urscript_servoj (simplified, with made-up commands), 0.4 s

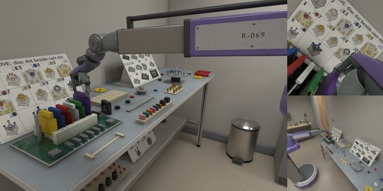R joints 11 85 200 -2 -48 2, 827 -137 141, -1 -1 -100, 98 -21 -1, 28, tips 15 13 122, 15 78 123, 7 33 70, -8 29 64, -17 31 57. Torso joints 704. Base. Camera 336 520 394, 30 -90 -32, -95 -32 2
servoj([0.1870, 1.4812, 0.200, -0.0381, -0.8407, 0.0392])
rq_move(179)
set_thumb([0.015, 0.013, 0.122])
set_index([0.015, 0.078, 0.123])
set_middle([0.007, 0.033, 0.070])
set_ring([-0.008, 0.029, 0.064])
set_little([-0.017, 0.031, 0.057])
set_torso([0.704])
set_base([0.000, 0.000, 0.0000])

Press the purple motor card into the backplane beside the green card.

servoj([0.1873, 1.4492, 0.203, -0.0389, -0.8092, 0.0405])
rq_move(222)
set_thumb([0.016, 0.029, 0.119])
set_index([0.018, 0.058, 0.121])
set_middle([0.007, 0.032, 0.070])
set_ring([-0.008, 0.029, 0.063])
